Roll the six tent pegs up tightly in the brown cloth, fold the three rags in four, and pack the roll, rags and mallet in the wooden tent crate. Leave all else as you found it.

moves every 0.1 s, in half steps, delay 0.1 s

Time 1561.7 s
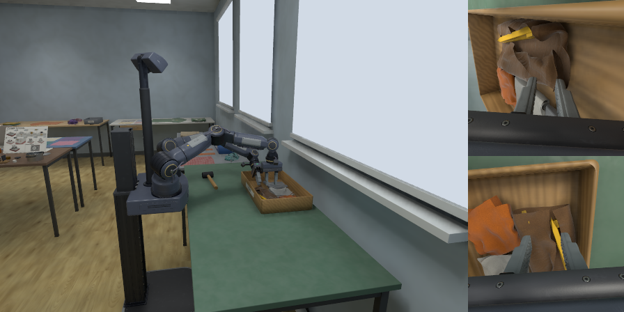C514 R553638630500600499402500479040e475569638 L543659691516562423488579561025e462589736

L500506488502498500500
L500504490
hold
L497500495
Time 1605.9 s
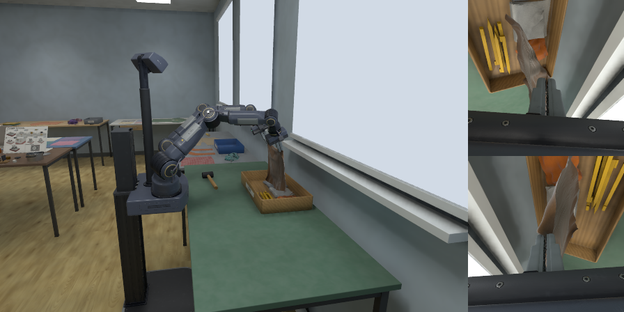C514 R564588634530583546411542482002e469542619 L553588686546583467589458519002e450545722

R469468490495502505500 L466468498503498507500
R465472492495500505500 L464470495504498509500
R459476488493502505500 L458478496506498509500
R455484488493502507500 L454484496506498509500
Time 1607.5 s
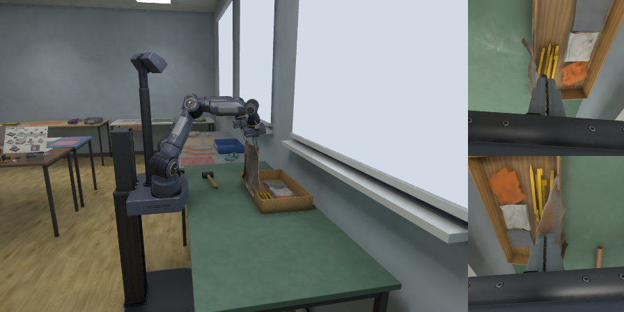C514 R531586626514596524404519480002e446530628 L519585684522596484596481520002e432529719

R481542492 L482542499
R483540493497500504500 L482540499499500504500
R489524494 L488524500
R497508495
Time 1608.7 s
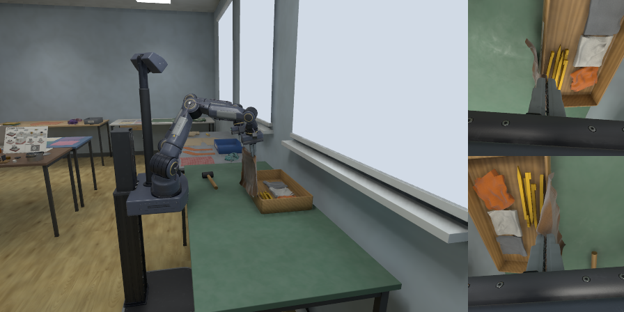C514 R527595625511597523403515479002e445531631 L515594683519597483597485519002e431529721

hold
hold
hold
hold
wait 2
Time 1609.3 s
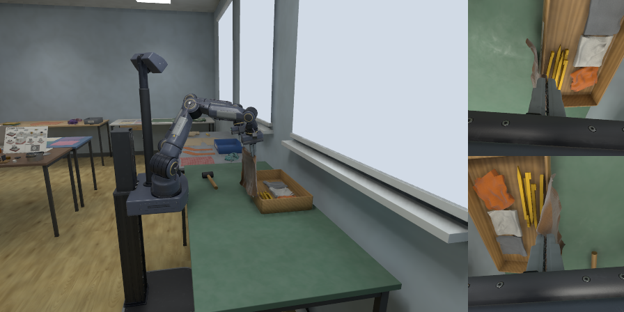C514 R527595625511597523403515479002e445531631 L515594683519597483597485519002e431529721

hold
hold
R494512497498502500500 L494514499504498501500
R490526498496502499500 L491528496506498503500
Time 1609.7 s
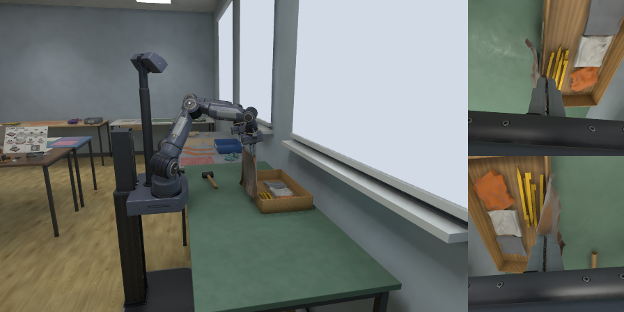C514 R527595625511597523403515479002e445531631 L515594683519597483597485519002e431529721

R484532497496502499500 L487532496508498503500
R482532497496502499500 L485530495506498501500
R481530494496500499500 L481530494506498499500
R479528494494500499500 L476530496
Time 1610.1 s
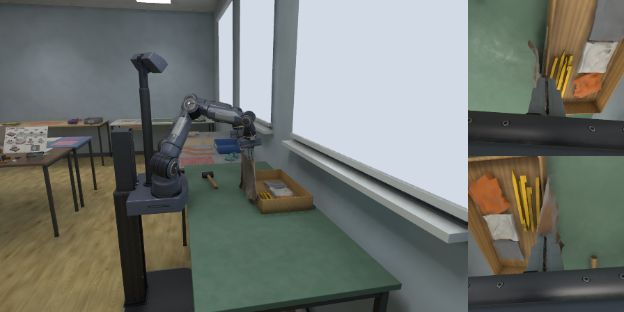C514 R525601625511597520403515480002e443532633 L513601682517598487597486520002e432529720

R477526492 L476526496504500501500
R473526493496502499500e487508518 L474526497
R473526493496502499500 L472526495504500501500
R473524493496500499500 L472524495504500501500
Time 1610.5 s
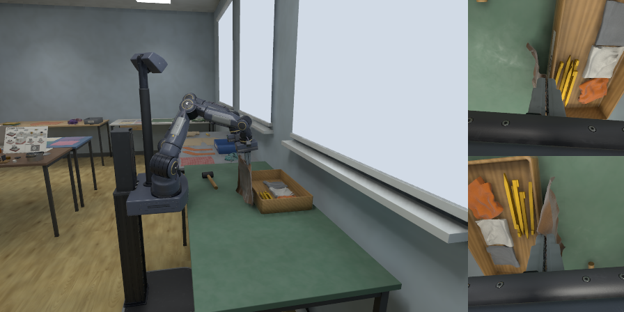C514 R520607624511598518403515480002e440533636 L508607681517598489597485521002e430528720

R473522491496500499500 L473522493504500501500
R471522491496500499500 L471524493504500501500
R473522491496500499500 L472524495504500501500
R473524493 L472522495504500501500
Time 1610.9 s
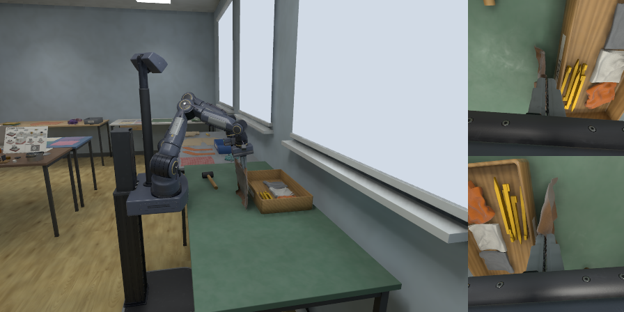C514 R514612623512598515403515480002e436533639 L503612680517598491597485520002e428527720

R473524493496500499500 L470522495504498501500
R471522491 L470524495504498501500
R471522491496502499500 L472524495504500501500e502502502
R473524491 L472524495504500501500
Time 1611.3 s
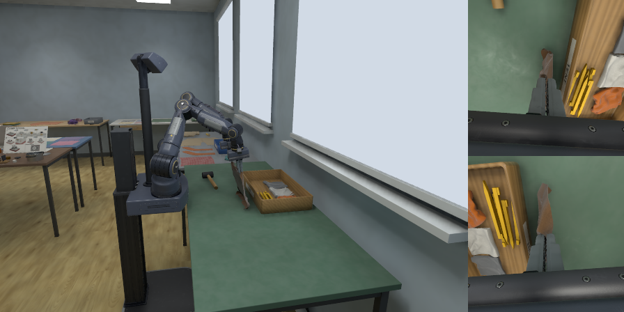C514 R509617622512598513403515480002e432534640 L497617679517598493597485521002e426526719

R473524493 L472524495
R473524493496500499500 L473524493504500501500
R473524491 L472524495
R473524491 L472524495504500501500
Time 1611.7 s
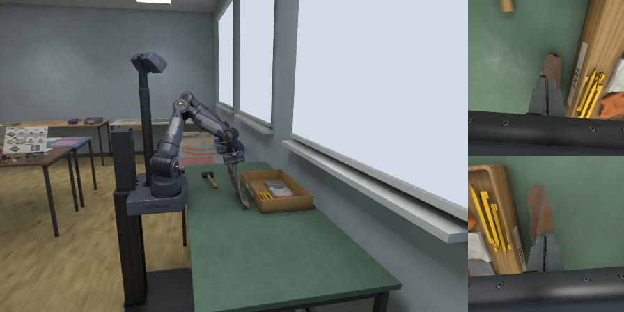C514 R503623621513599511403515480002e429534642 L492623678516599495597485521002e426526719

R473524493498500500500 L472524495
R473524493496500499500 L472524495504500501500
R473524491 L470526495
R473522491 L472524495504500503500
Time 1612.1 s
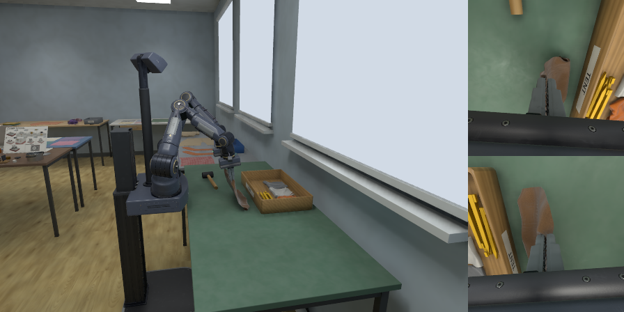C514 R498628619513599510403515480002e427534643 L486628677516599497597485520002e426525718

R473524493498502500500 L472524495
R473524493496502499500 L472526495504500501500
R475524493 L472526495
R475526491496500499500 L473526493504498501500
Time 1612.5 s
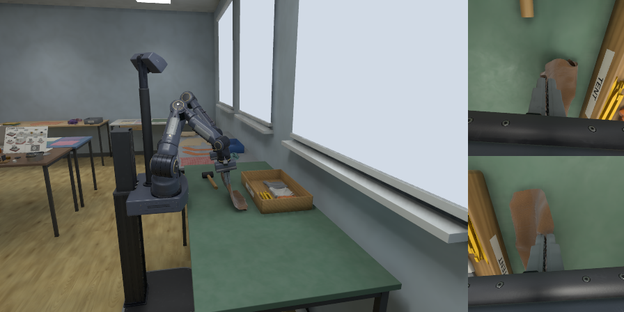C514 R492633618513599508403515481002e425535644 L481633676515599498597485520002e427525717

R475526491 L473526493
R475526491 L472526495504500501500
R475524493498500500500 L474524495
R473524493496500499500 L472526495504500501500
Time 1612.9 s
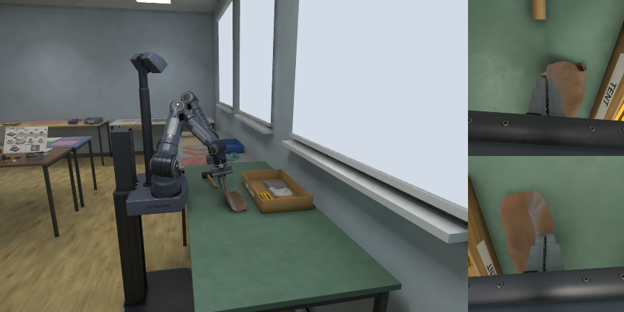C514 R487639617514599507403515480002e424535644 L475639674515599500597485520002e429525715

R473524493 L472526495
R475526491 L474524495504500501500
R475526491498502500500e500510510 L472526495
R475526491496502499500e498512512 L472528495504498503500
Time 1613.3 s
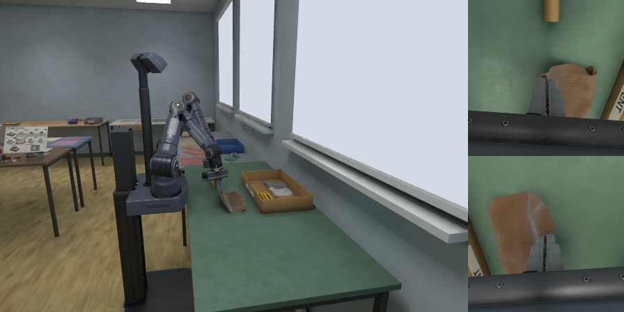C514 R482645616514599505403515480002e424536645 L470644673515599502597485520002e432526712

R473526493e500508510 L472526497
R477524494496500499500 L474524495504500501500
R485514493 L482516497
hold
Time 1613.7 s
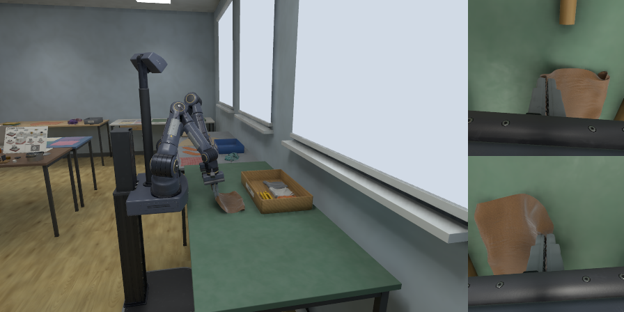C514 R477650615514599503403515480002e423538647 L465650672514599503597485521002e436527708

R498500498
hold
hold
R511484504502500498500 L510482502500500500500
R523466508 L522466502
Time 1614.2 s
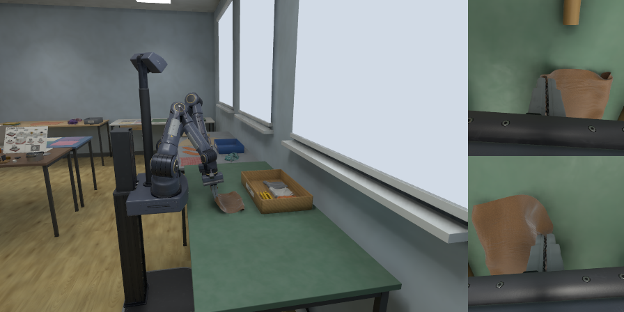C514 R476651615514599503403514480002e423538647 L464651672514599503597485520002e436527707

R527458507504500501500 L528460503498500500500
R527458507 L528460503
R529460507504500501500 L528458501496502499500
R527460509 L528458501
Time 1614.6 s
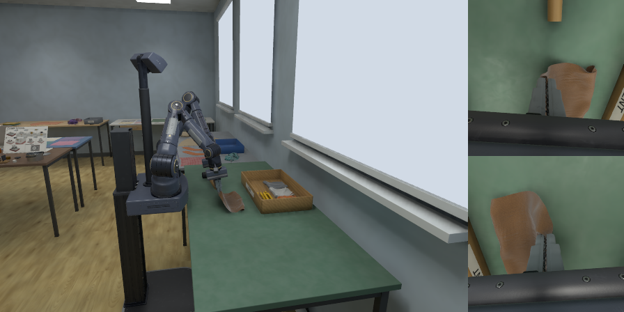C514 R482642617514599505403515480002e421536645 L470642673515599502597485520002e431525712

R525460509502498498500 L528460503498500500500
R527460509504498499500 L528460501496500499500
R529460507504500501500 L528460501
R530462505 L528462503498502498500
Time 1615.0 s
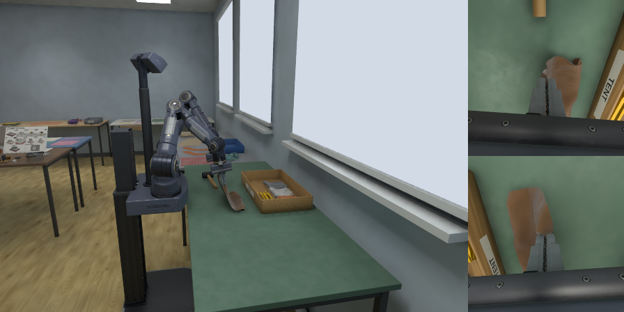C514 R488634619514599508403516480002e420534643 L477634674515599499597486520002e426524715

R530462505502500500500 L530462505498502498500
R528464505504500501500 L530462505498500500500
R530462505504500501500 L530462505496500499500
R530462505 L530462505
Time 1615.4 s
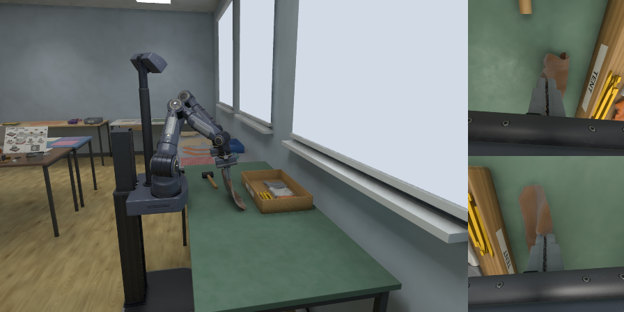C514 R495626620513599510403515480002e422533642 L483626675515599497597485520002e424524717

R530462505502500500500 L530462505498500500500
R530464505504500501500 L530464505498500500500
R530464505 L530464503
R528464505502498498500 L530462503498500498500
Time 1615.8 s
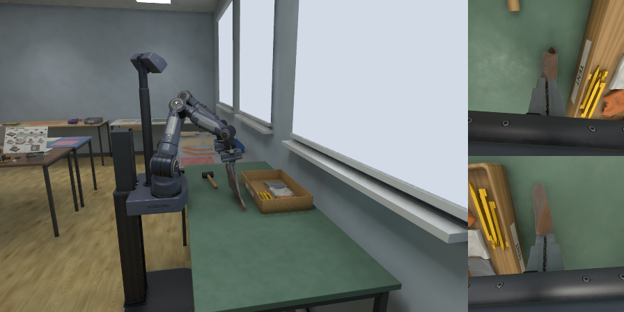C514 R502618622513598512403515480002e425532641 L490618677516599495597485520002e423524718

R528464503504498499500 L530462505496500497500
R530462505 L530462505496500499500
R531462506504500501500 L530462505496500499500
R530462505506500501500 L530464505496500499500
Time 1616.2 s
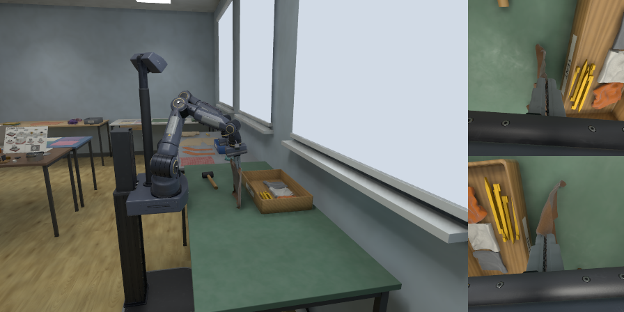C514 R508610623513598514403516480002e428531638 L497610678517598493597485520002e423524719

R528462505506500501500 L530464505494502499500
R528462505506500501500 L530462503
R530462505 L530460505496500497500
R530462503504498501500 L528462505496500497500
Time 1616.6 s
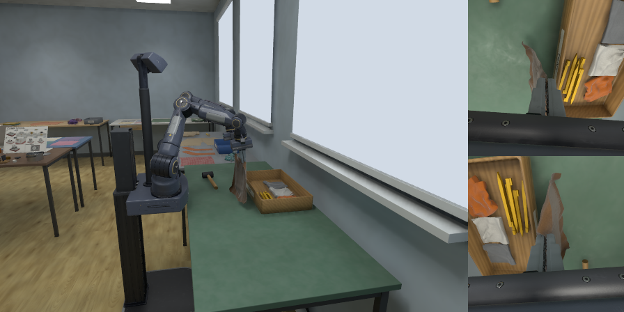C514 R515602625512598518403515480002e433530636 L503602679517598489597485520002e425525719

R530462505506498501500 L528464505494500499500
R530464505506500501500 L530464503
R531466506506500501500 L532464504496500499500
R531466506 L533464506496502497500
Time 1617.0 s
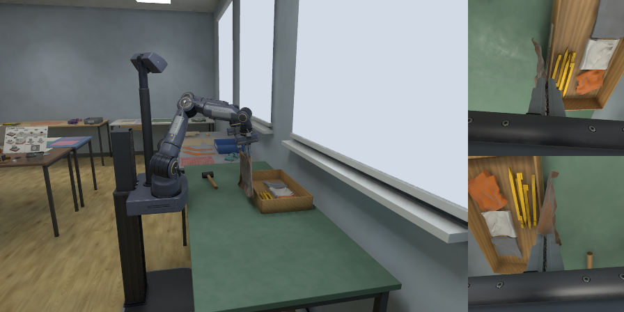C514 R522595626511597521403515480002e439530633 L510595681518597486597485520002e428527719

R531466506504500501500 L531466506494502499500
R530466505506498499500 L530468505
R518480501 L518480501498500500500
R504492499502500500500 L504492499
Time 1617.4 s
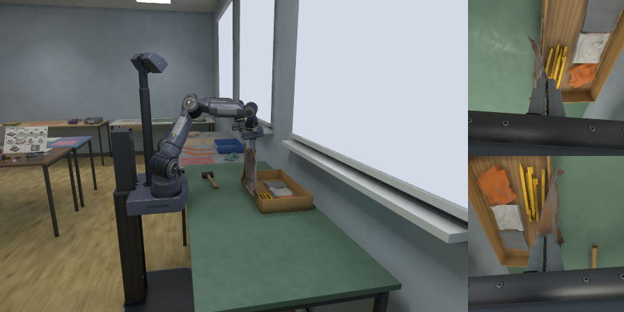C514 R529588627510596525403516480002e445530629 L517588682518597482597486520002e432529719

R498498500
hold
hold
hold
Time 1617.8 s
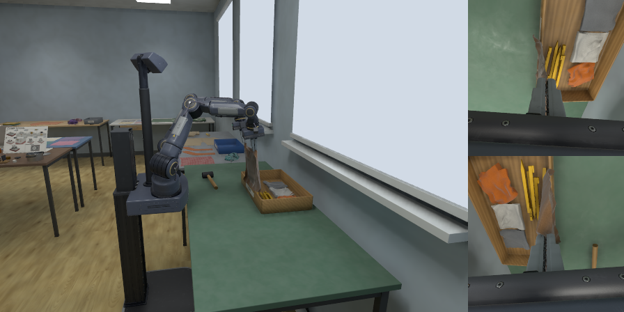C514 R529588627510596525403515480002e446530629 L517588682518597482597485520002e433529719

hold
hold
hold
hold
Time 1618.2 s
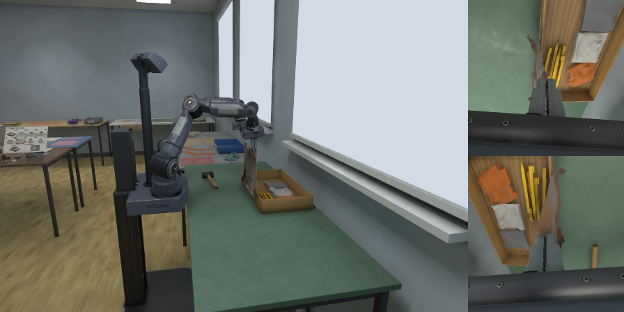C514 R529588627510596525403515480002e446530629 L517588682518597482597485520002e433529719

hold
hold
hold
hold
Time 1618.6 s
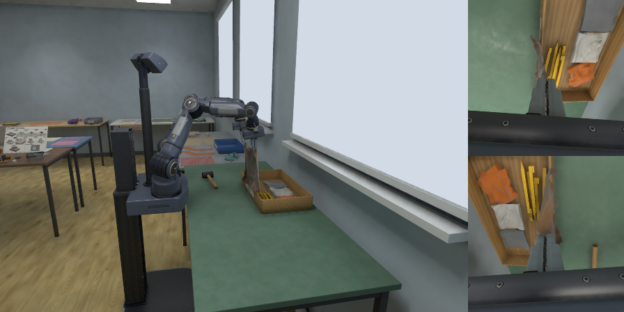C514 R529588627510596525403515480002e446530629 L517588682518597482597485520002e433529719

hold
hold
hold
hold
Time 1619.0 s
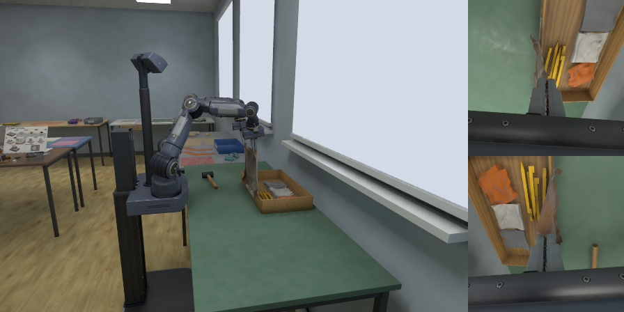C514 R529588627510596525403515480002e446530629 L517588682518597482597485520002e433529719

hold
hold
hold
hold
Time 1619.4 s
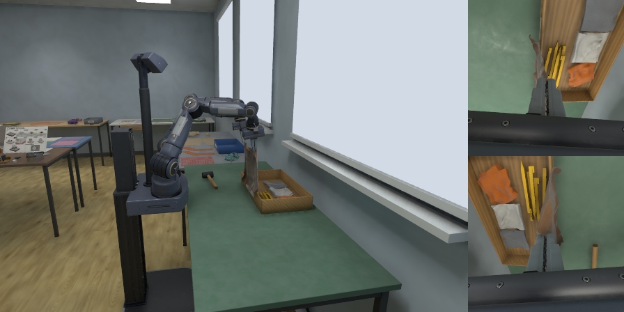C514 R529588627510596525403515480002e446530629 L517588682518597482597485520002e433529719

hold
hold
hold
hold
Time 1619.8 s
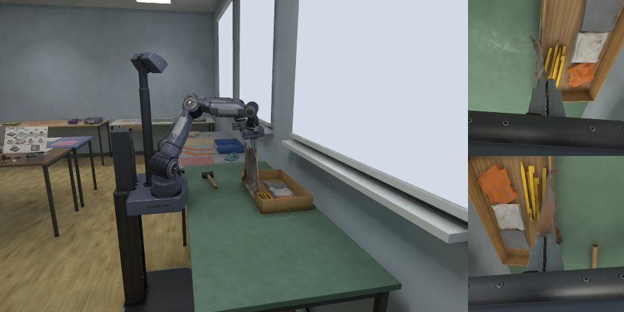C514 R529588627510596525403515480002e446530629 L517588682518597482597485520002e433529719

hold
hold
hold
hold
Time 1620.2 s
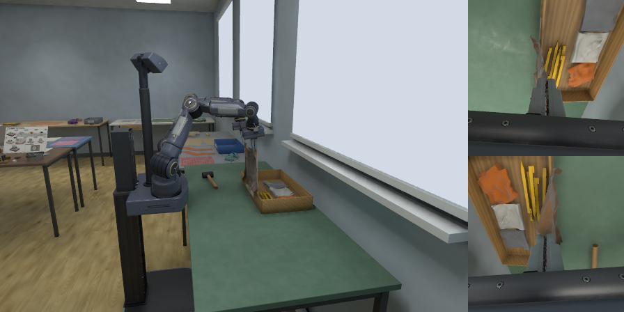C514 R529588627510596525403515480002e446530629 L517588682518597482597485520002e433529719

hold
Re506508509
Re509516520
R498500498e509522526
R494500497e507522526 L494500499
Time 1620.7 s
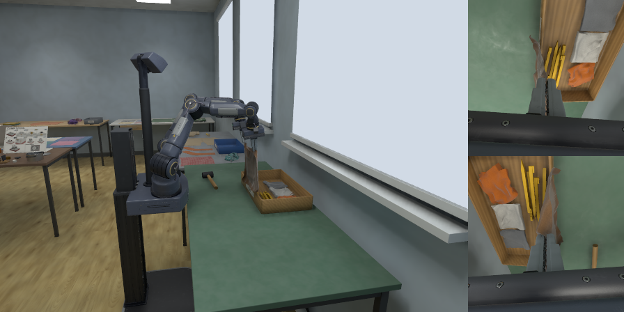C514 R529588627510596525403515480002e446532631 L517588682518597483597485520002e433529719

R477502494498500502500 L477502494500500502500
R457504490495500503500 L457504490501500504500
R447506488495500505500 L447504488503500505500
R446506486495500505500 L445506488503500507500
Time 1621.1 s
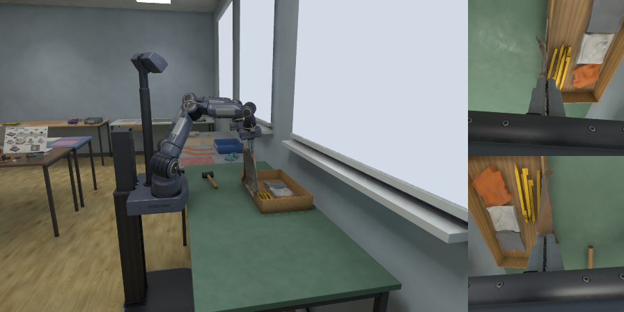C514 R523589626509597523403514480002e444534635 L512589681516597483597487520002e430527719

R450508487493500505500 L449508489503500507500e477492506
R450508487493500505500 L449508489503500507500
R449508489495500505500 L449508489501500506500
R448506486495502505500 L447506488501500506500
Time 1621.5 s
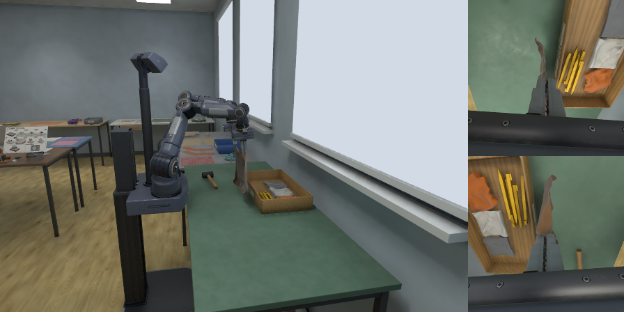C514 R513591624506598519403509479002e436532637 L501590679512598485598491520002e423525720

R446506486495502507500 L447506488503500507500
R447506488495500505500 L449506489503500507500
R449508489495500505500 L449508489503500507500
R450508487495500505500e469506513 L447508488501500506500
